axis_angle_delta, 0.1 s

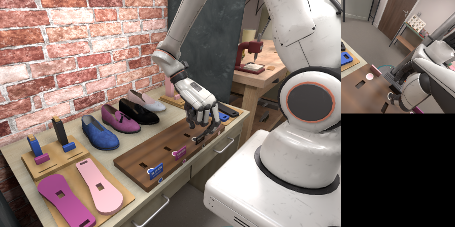R 391 -103 81, -3 1 -100, -98 -17 3, 43, tips 21 34 176, 34 99 178, 9 99 178, -14 57 94, -30 55 85. Base. Camera 28 453 495, 60 -64 -48, -73 -68 0

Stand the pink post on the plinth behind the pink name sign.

position: 3.6 -2.8 2.1; rotation: 0.00 0.01 1.00 12.1; gripper: 5.0; thumb: 0.0 -0.4 0.0; index: 0.0 0.4 0.0; middle: 0.0 0.4 0.0; ring: 0.0 0.0 0.0; little: 0.0 0.0 0.0
base: 0.0 0.0 0.0
